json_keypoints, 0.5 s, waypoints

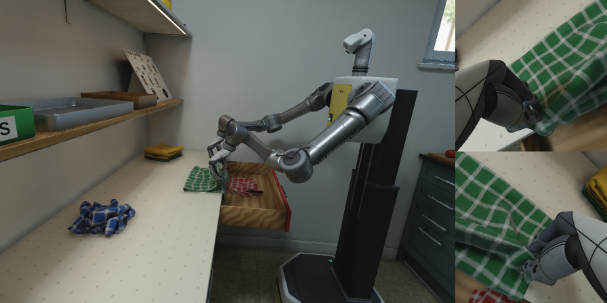R 684 -213 866, -33 0 -94, 94 0 -33, 0, tips 18 47 133, 25 58 136, 7 56 135, -11 51 131. L 649 62 871, -23 -1 -97, -97 -4 23, 0, tips 18 -45 134, 25 -58 136, 7 -57 136, -11 -51 131. Base. Camera 597 1216 1313, 2 -96 -26, -100 -4 7
{"right": {"points": [723.6, -213.0, 979.8, 674.6, -212.6, 869.7, 693.5, -212.6, 863.1], "thumb": [18.0, 46.6, 132.7], "index": [25.3, 57.6, 135.8], "middle": [6.6, 56.0, 135.0], "ring": [-11.2, 51.2, 131.2]}, "left": {"points": [676.6, 63.1, 988.1, 639.4, 61.4, 873.5, 658.9, 62.1, 869.0], "thumb": [17.7, -45.2, 134.0], "index": [25.4, -57.7, 135.7], "middle": [6.8, -56.6, 135.6], "ring": [-11.1, -51.2, 131.5]}, "base": [0.0, 0.0, 0.000]}

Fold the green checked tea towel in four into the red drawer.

{"right": {"points": [726.9, -211.3, 961.7, 662.8, -211.5, 859.7, 680.6, -211.6, 850.5], "thumb": [22.0, 79.3, 114.7], "index": [20.1, 34.4, 124.3], "middle": [5.5, 45.0, 129.6], "ring": [-11.2, 51.1, 131.1]}, "left": {"points": [669.3, 63.2, 972.3, 627.2, 61.3, 859.5, 646.4, 62.0, 854.1], "thumb": [18.8, -53.6, 130.8], "index": [24.1, -50.8, 132.8], "middle": [6.6, -53.5, 134.3]}}
